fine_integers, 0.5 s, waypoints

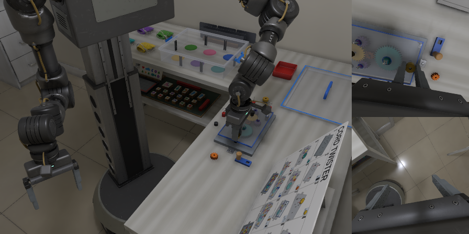R 334 -402 95, 23 -13 -97, -1 -99 13, 110. L 446 199 51, 0 0 -100, 34 -94 0, 23. Base. Camera 953 -413 789, -63 44 -64, 60 80 -4
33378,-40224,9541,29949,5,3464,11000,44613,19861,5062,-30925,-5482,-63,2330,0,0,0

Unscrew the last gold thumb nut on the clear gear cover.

33312,-40228,9559,29961,2,3486,11000,44508,19747,5142,-22211,-22158,-58,21,-3,1,-11
